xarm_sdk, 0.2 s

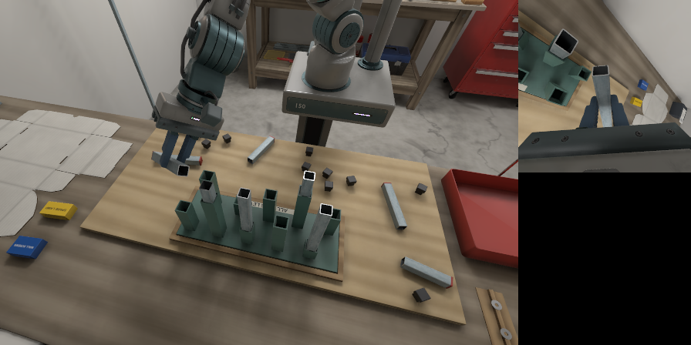R 606 -273 205, 45 -37 -81, 50 -65 57, 20. Base. Camera 873 -30 559, -61 -16 -77, -24 97 -1
arm.set_servo_cartesian([605.8, -273.2, 205.1, 145.0, -6.5, 41.7])
arm.set_gripper_position(151)
base.move(0.0, 0.0, 0.0)

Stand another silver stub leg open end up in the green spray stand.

arm.set_servo_cartesian([596.9, -237.6, 246.8, 144.7, -23.7, 39.3])
arm.set_gripper_position(0)
